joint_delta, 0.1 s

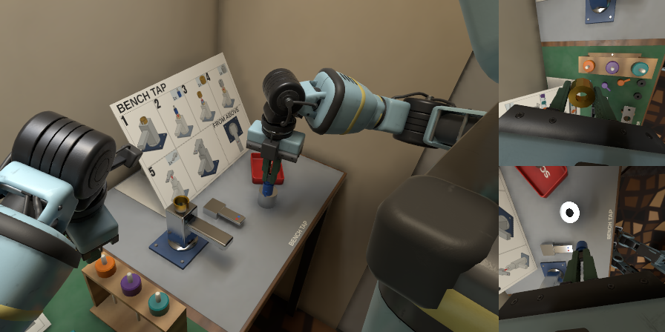R joints 65 37 -60 102 -113 103 122, 442 -199 151, 0 1 -100, -92 -39 0, 7. L joints 66 41 -52 116 58 -104 150, 455 202 235, 32 -2 -95, -95 -1 -32, 41. Torso joints 519. Base. Camera 79 287 654, 52 -59 -62, -70 -71 9

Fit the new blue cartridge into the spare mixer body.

R587436437438540491443493 L501500501501501500500490 B500500500
